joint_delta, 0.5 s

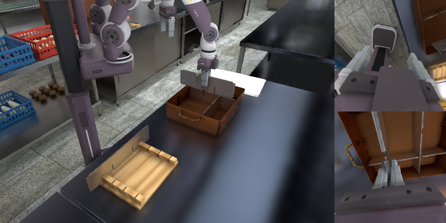R joints 29 25 24 97 -1 33 27, 403 -382 188, 1 -1 -100, 82 57 0, 10. L joints -41 24 -11 112 0 55 41, 345 -60 336, 0 0 -100, 0 -100 0, 94. Torso joints 772. Base. Camera -114 -1187 685, 31 76 -57, 93 -38 1

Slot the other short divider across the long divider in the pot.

R486523538508450410560490 B500500500
